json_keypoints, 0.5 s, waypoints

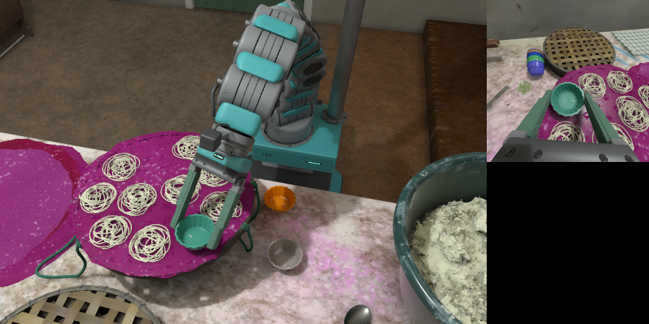R 767 -42 139, 68 -22 -70, -31 -95 0, 62. Camera 1105 135 703, -65 -18 -74, -25 97 -2
{"arm": {"points": [685.4, -15.1, 222.9, 780.1, -3.0, 139.4, 754.6, -81.1, 139.5]}}

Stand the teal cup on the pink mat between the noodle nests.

{"arm": {"points": [686.9, -15.2, 222.4, 784.0, 5.8, 138.6, 753.0, -89.3, 138.5]}}
